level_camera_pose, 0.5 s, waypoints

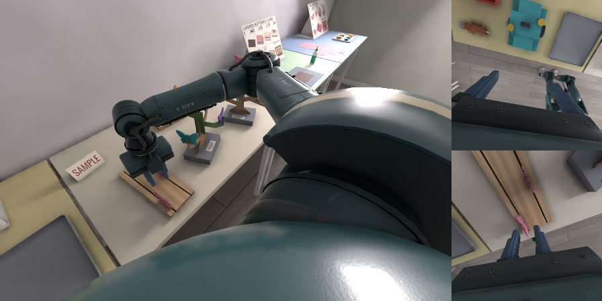R -192 430 294, -1 100 1, 77 0 64, 30. L -563 165 -232, 0 100 0, 63 0 77, 110. Base. Head -51 47. Camera 558, 0 73 68, 100 0 0
R452607323499600501577500564030 L359541192500600500563500577110 B500500500 E500500

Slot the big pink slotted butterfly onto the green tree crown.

R451621318499600500556501583030
